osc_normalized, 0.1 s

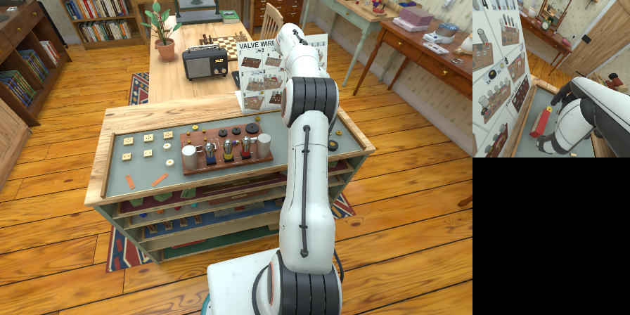R 729 -347 89, 0 0 -100, -21 -98 0, 56, tips 21 13 177, 21 120 178, 9 62 105, -15 57 93, -30 55 85. Base. Camera 17 138 673, 62 -14 -77, -23 -97 0

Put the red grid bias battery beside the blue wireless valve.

[0.002, 0.005, -0.026, 0.000, 0.000, 0.000, 0.17, 0.000, 0.000, 0.000, 0.000, 0.000, 0.000, 0.000, 0.000, 0.000, 0.000, 0.000, 0.000, 0.000, 0.000, 0.000, 0.000, 0.000, 0.000]
